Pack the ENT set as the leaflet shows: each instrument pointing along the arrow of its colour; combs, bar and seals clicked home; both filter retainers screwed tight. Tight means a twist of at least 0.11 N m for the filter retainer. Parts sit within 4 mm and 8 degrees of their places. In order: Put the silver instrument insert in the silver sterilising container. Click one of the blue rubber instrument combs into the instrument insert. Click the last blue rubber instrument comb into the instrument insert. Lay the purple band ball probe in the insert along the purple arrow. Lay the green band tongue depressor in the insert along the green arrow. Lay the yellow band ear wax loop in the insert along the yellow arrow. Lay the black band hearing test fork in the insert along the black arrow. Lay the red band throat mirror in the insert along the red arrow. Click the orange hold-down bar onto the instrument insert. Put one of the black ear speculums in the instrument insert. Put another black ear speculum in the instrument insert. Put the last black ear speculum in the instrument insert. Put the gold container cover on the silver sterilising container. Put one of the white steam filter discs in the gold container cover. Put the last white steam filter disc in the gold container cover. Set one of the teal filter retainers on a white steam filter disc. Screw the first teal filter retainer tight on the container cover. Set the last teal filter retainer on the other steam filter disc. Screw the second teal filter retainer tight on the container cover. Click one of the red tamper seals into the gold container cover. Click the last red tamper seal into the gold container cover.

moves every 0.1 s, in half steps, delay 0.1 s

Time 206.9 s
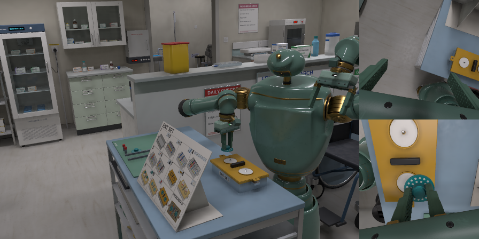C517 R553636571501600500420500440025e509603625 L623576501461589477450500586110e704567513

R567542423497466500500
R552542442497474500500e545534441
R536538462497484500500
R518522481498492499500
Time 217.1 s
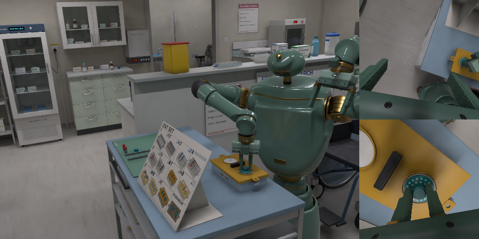C517 R569653553501600500591499458025e526572606 L623576501461589477450500586110e704567513

R500498500499616502500
R500498500499614502500
R500498500500616500500
R500498500500614500500
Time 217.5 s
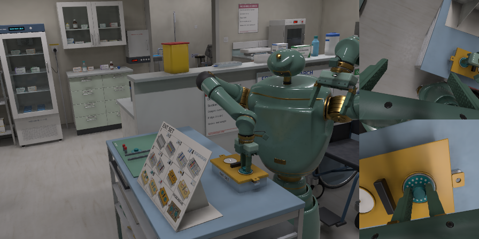C517 R569654553501600500530499405025e532563605 L623576501461589477450500586110e704567513

R500498500499596502500
R500498500499574502500
R500498500499542502500
R500498500499516502500
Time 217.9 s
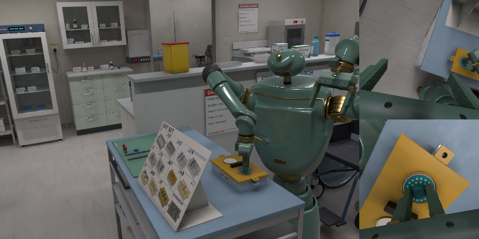C517 R569654553501600500461500408025e539556604 L623576501461589477450500586110e704567513

hold
hold
R500498500499500502510
R500498500500500500509
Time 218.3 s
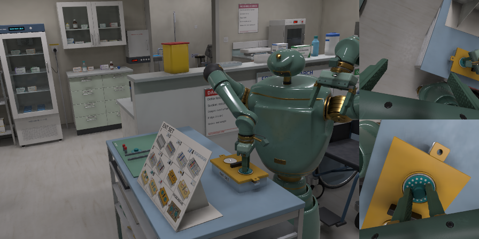C517 R569654553501600500454500411025e540556604 L623576501461589477450500586110e704567513

hold
hold
R499498502499494502500
R500498503499472502500
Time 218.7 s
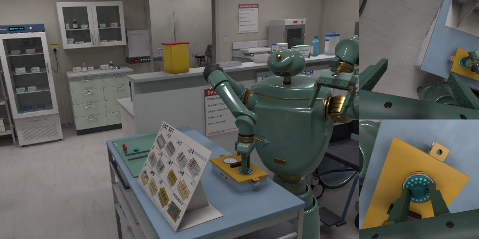C517 R569654553501600500455500411034e539556604 L623576501461589477450500586110e704567513

R502498501500444500500
R502500501501414498500
R500500503500394500500
R500500503500386500500
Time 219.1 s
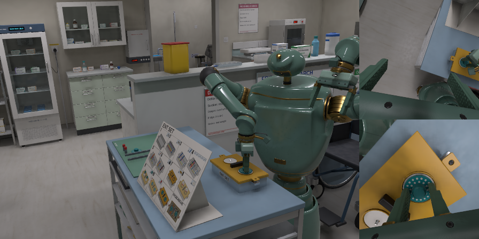C517 R569653553501600500500500400034e535560605 L623576501461589477450500586110e704567513

R500500503500384500500
R500500500500384500500
R500500503502386501500
R500500503502384501500
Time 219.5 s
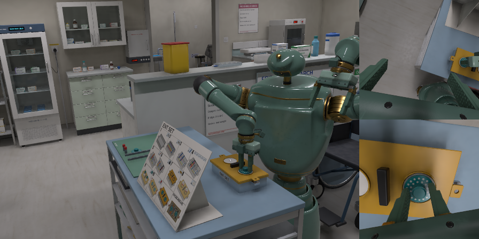C517 R569653553501600499575499434034e527569606 L623576501461589477450500586110e704567513

R500500503500384500500
R500500500500384500500
R500500500500384500500
R500500500502384501500
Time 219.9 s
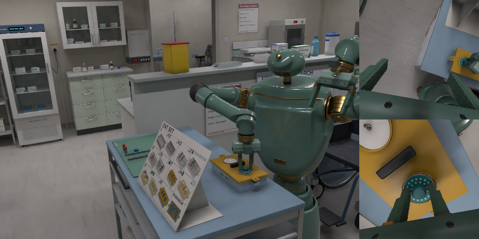C517 R569653554501600499599499511034e523578607 L623576501461589477450500586110e704567513

R499500502502386501500
R500500500500384500500
R500500500500384500500
R500500500500384500500
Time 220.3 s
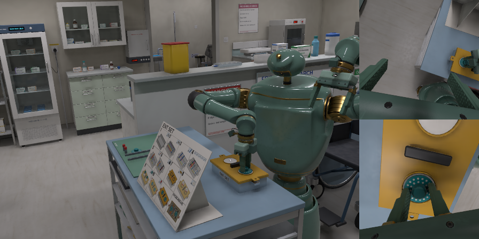C517 R568653553501600499558500582034e520587607 L623576501461589477450500586110e704567513

R500500500500384500500
R500500500500384500500
R500500500500384500500
R500500500499384502500
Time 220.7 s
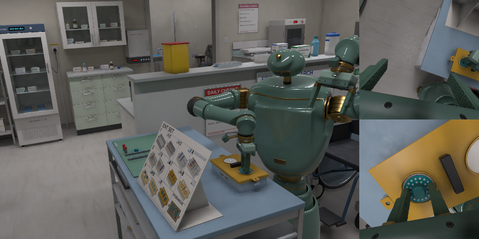C517 R568653553501600499478501597034e519595607 L623576501461589477450500586110e704567513

R503500500499388502500
R503498500500404500500
R502498501500424500483
R500500500500456500500
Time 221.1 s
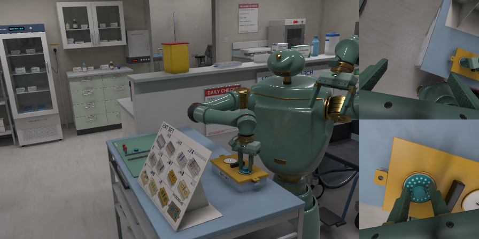C517 R568653553501600499417501556034e519602607 L623576501461589477450500586110e704567513

hold
R502500501
hold
hold
R502500501500500500490
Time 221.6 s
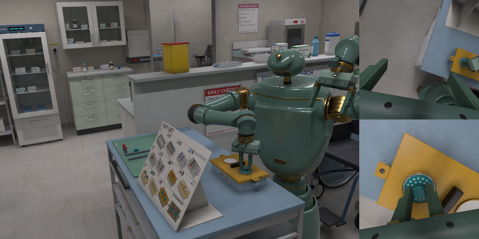C517 R568653553501600499411502545024e520604607 L623576501461589477450500586110e704567513

hold
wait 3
R500500500500528500500
R500500500500558500500
R499500502500586500500
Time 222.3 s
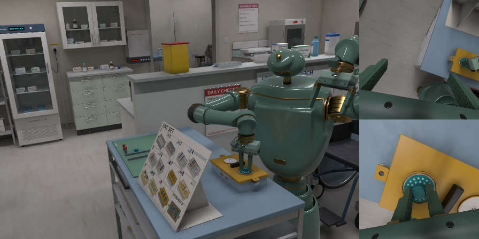C517 R568653553501600499418502557024e520603607 L623576501461589477450500586110e704567513

R500500503500604500500
R500500503500612500500
R500500503500614500500
R500500503500614500500
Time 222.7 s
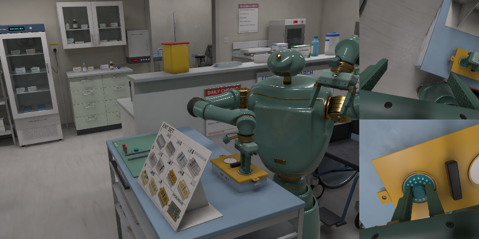C517 R568653553501600499478501598024e519596607 L623576501461589477450500586110e704567513

R500500503500612500500
R500500503500614500500e507466498
R500500503500614500500
R500500503500614500500
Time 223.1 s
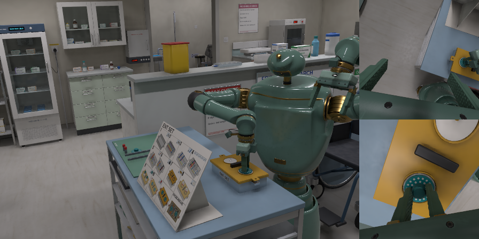C517 R568653553501600499557500582024e520588607 L623576501461589477450500586110e704567513

R500500503500614500500
R502500501500614500500
R502500501500614500500
R502500501500612500500
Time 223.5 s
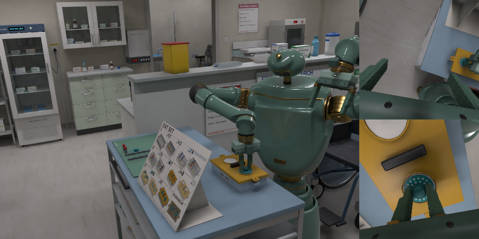C517 R569653553501600499599499514024e522579607 L623576501461589477450500586110e704567513

R502500501500612500500
R502500501500614500500
R500500500500614500500
R500500500500614500500
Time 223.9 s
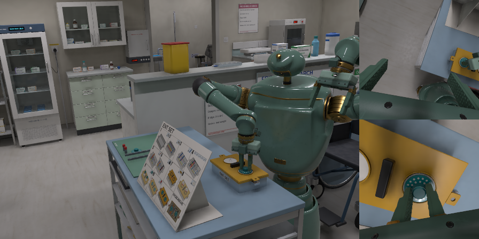C517 R569653554501600499578499437024e526571606 L623576501461589477450500586110e704567513

R500500500500614500500
R500500500500614500500
R500500500499610502500
R500500500499594502500
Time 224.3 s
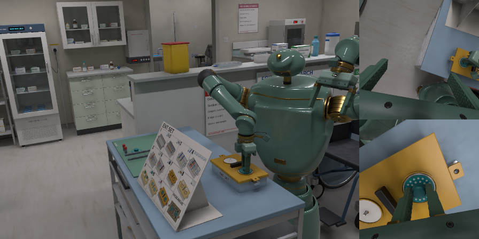C517 R569654553501600500506500400024e533562605 L623576501461589477450500586110e704567513

R500500500499574502500
R500500500500542500500
hold
hold
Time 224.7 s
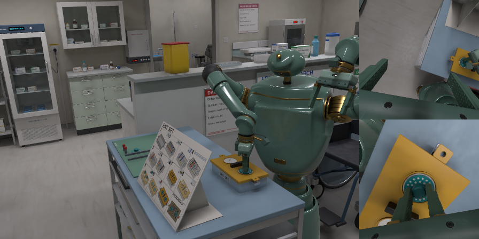C517 R569654553501600500462500407024e538557604 L623576501461589477450500586110e704567513

R500498500500500500510
R500498500500500500509
hold
hold
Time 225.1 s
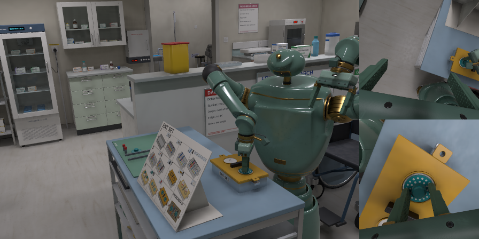C517 R569654553501600500462500407033e538556604 L623576501461589477450500586110e704567513

R500500500500494500500
R500500500500472500500
R502500501500446500500
R500498503500418500500
